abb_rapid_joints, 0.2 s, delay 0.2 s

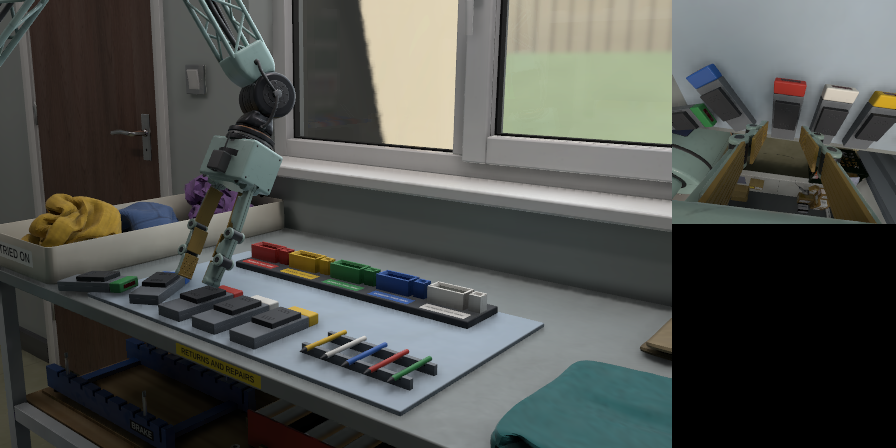R joints 41 33 118 -23 55 -23, 361 -425 82, -49 1 -87, -1 -100 -1, 64. Torso joints 19. Base. Camera -414 -1410 439, 74 64 -22, 65 -76 0
MoveAbsJ [40.8,33.1,118.2,-22.6,54.6,-23.1], vmax, fine, tool0;
g_MoveTo 63.8;
Set_torso [19.0];
Set_base [0.0,0.0,0.0];

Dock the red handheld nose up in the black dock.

MoveAbsJ [35.0,45.6,108.2,-28.9,78.3,-15.0], vmax, fine, tool0;
Set_base [0.1,0.2,0.0];
